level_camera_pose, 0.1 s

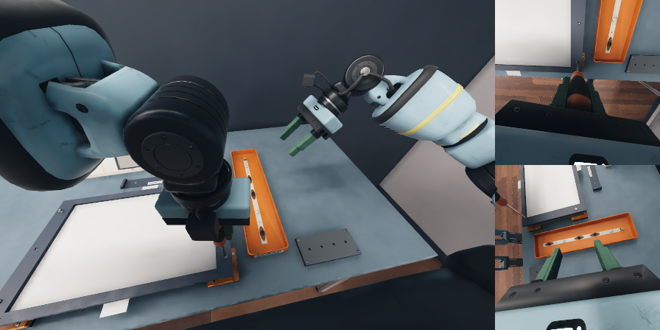R 113 275 364, -64 76 -11, -18 -1 98, 62. L -52 286 123, 0 100 1, 100 0 -1, 29. Base. Head -10 45. Camera 489, 0 70 71, 100 0 0
R528569341436576489482499598062 L487572281500600501600500499029 B500500500 E500500

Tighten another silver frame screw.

L487572281500600500587500549000
